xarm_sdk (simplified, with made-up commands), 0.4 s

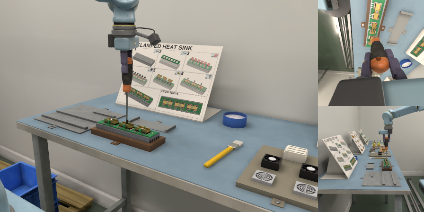R 446 -135 215, 1 1 -100, 93 37 1, 31. Base. Camera -156 -639 335, 81 52 -28, 54 -84 2
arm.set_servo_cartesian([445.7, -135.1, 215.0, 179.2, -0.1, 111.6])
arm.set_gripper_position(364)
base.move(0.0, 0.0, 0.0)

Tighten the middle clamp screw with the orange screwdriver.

arm.set_servo_cartesian([443.1, -130.0, 208.9, 179.4, 0.0, 96.6])
arm.set_gripper_position(254)
base.move(0.0, -0.1, 0.0)
